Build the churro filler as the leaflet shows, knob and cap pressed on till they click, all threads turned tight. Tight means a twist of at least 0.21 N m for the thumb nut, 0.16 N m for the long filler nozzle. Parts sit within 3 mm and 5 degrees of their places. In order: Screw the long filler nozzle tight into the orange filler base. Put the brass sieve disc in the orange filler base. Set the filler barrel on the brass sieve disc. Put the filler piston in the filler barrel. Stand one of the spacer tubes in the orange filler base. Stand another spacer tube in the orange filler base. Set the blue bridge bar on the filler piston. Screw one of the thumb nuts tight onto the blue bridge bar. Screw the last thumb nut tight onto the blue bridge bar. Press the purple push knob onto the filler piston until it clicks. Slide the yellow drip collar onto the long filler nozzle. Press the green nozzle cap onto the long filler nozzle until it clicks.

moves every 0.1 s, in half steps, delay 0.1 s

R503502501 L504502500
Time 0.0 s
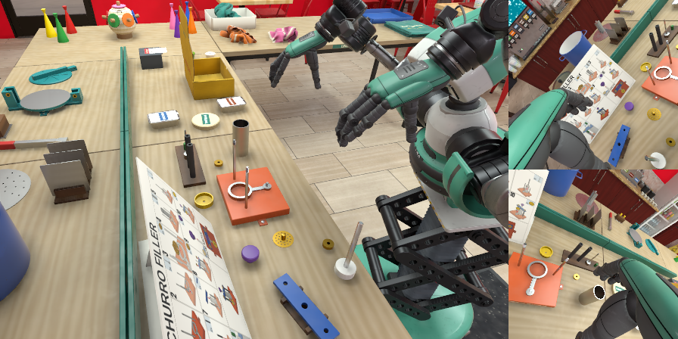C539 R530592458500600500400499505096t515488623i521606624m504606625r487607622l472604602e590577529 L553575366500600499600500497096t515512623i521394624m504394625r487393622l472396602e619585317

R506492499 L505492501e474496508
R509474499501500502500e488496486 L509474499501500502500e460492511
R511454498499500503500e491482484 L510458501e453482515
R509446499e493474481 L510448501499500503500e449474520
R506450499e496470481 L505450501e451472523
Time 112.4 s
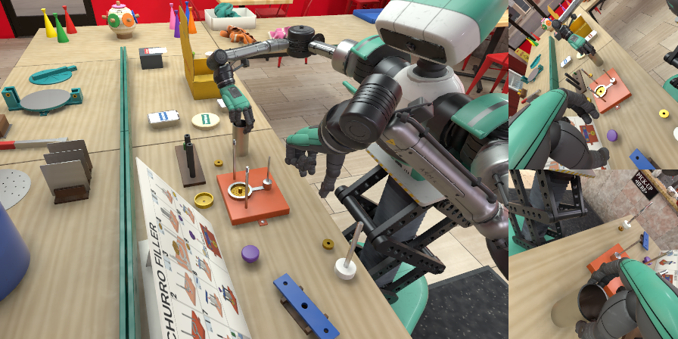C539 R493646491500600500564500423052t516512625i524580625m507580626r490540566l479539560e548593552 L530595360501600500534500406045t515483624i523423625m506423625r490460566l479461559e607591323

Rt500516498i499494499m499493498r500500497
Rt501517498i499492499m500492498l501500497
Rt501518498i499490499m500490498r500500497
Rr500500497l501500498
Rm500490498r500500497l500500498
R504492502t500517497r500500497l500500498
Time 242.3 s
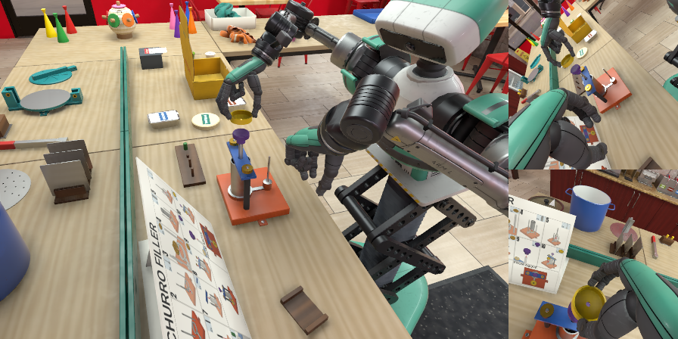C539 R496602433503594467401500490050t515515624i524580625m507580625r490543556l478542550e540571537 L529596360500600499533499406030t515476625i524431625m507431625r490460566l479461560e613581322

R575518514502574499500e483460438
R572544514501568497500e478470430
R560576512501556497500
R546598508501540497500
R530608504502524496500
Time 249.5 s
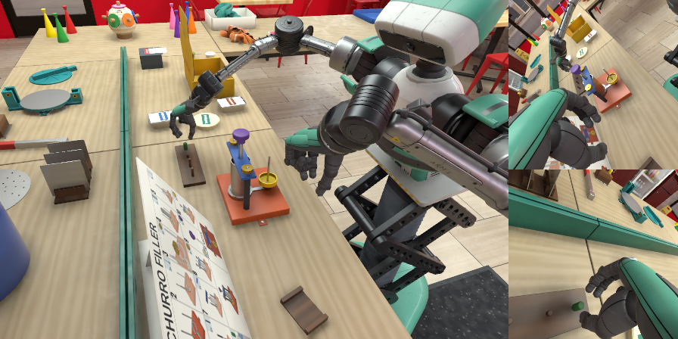C539 R445656488501600500406501534028t515525624i524568625m507569625r490540566l478539560e536583535 L529596360500600499533499406030t515476625i524431625m507431625r490460566l479461560e613581322

R505510497
hold
hold
R505514504
R504526507t500503500i500497500m500498500
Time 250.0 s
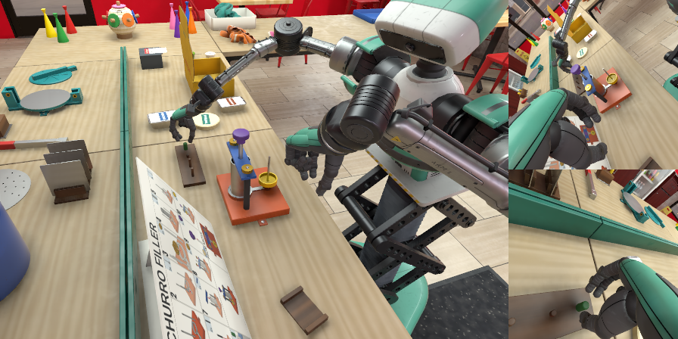C539 R445658488500600500406500534028t515525624i524568625m507569625r490540566l478539560e535584535 L529596360500600499533499406030t515476625i524431625m507431625r490460566l479461560e613581322

R504534507i500499500m500499500
R505532504t501507498i500497499m500497499r500501498l500500498
R505520501t500504500i500496500m500496500r500501500l501500500
Ri500496500
Rt499501501i500497501m500496501r500500501l500500501
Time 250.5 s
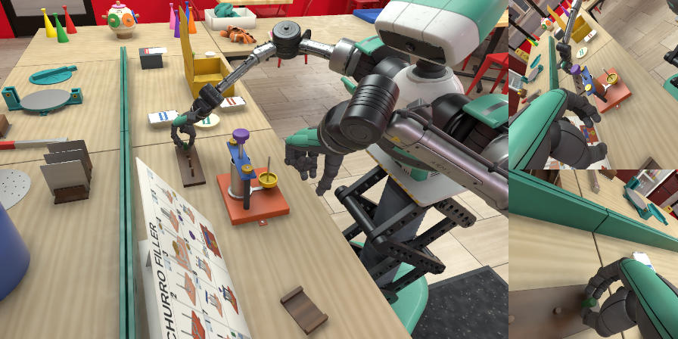C539 R445665488500600500406500534018t515531624i524564625m507565625r490541566l479539559e534587534 L529596360500600499533499406030t515476625i524431625m507431625r490460566l479461560e613581322

Rt500503500i500495500m500496500
Rt500504500i500495500m500495500
Rt500504500i500494500m500495500
Rt500504500i500495500m500495500
Rt500499500i500494500m499500500
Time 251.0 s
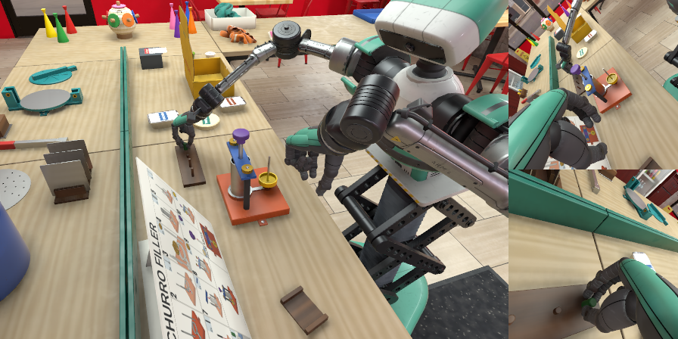C539 R445665488500600500406500534009t515534625i524557626m507559626r490541566l478539560e534587534 L529596360500600499533499406030t515476625i524431625m507431625r490460566l479461560e613581322

Rt500502499i500498499m500498499
Rt500508498i499497499m500496498r500500499l501500499
R506500503t501512496i499497498m500494497r500500497l501500497
R505488504t501511497
R504472502m499494498r500500497l501500497
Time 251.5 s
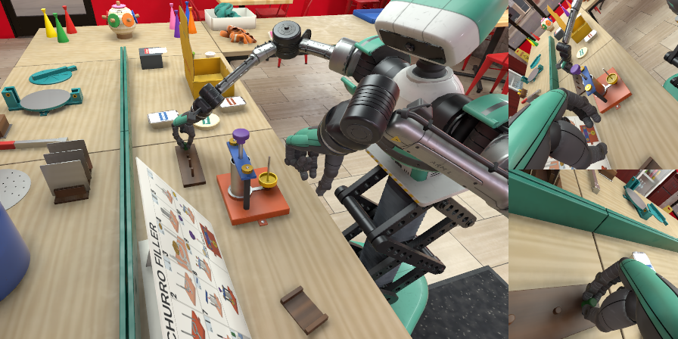C539 R445665489500600500406500534005t515536624i524554625m507558625r490541564l479539558e534587534 L529596360500600499533499406030t515476625i524431625m507431625r490460566l479461560e613581322

R505446501i499496499r500500497l501500497e490484478
R512426497r500500497e495476484
R543426487t500509497m500493497r500500497l500500498e502474496
R579444473r500500497l500500498
R600462465
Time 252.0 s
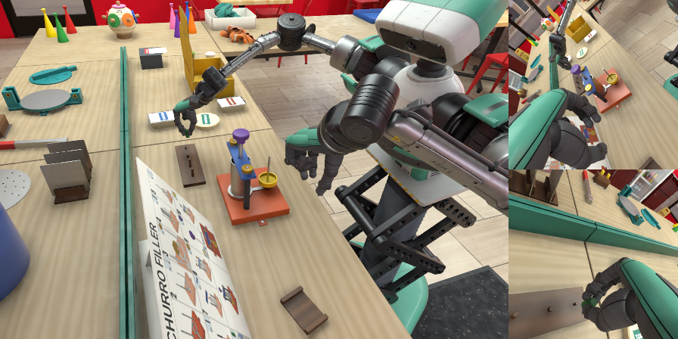C539 R450650486500600500406500534005t516536624i524554625m506558626r490540560l479539554e537581537 L529596360500600499533499406030t515476625i524431625m507431625r490460566l479461560e613580322

R605468462t500511496i499495498m500492496r500501497l500501498
R609474460t500513496
R608476459e496486489
R608476454r499501499l500501499e491478480
R604474452
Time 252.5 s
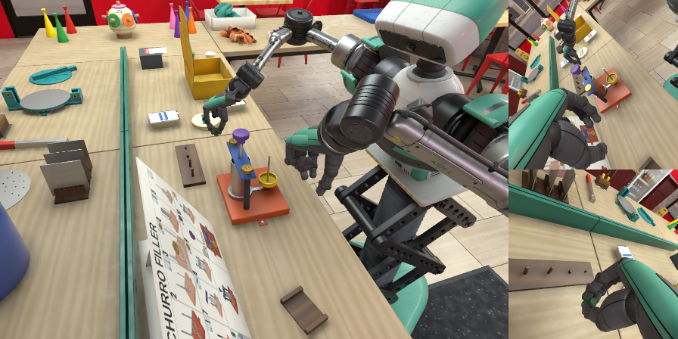C539 R476641476499600500406499534004t516536624i524553625m507558625r491541557l479540552e543579544 L529596360500600499533499406030t515476625i524431625m507431625r490460566l479461560e613581322

R600474445m499491496r499501499
R596472438
R588472429
R581470421e460460419
R572468412e461454405
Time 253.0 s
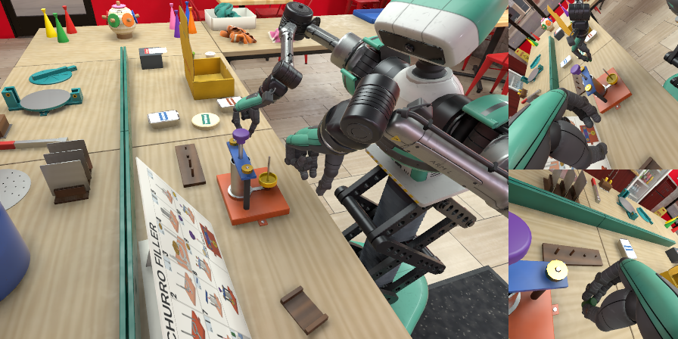C539 R499634460499600500406499534004t516537624i524553625m506558625r490542556l478541551e541573538 L530596360500600499533499406030t515476625i524431625m507431625r490460566l479461560e613581322

R565466409
R558476412
R550486423
R533502449
R518514476
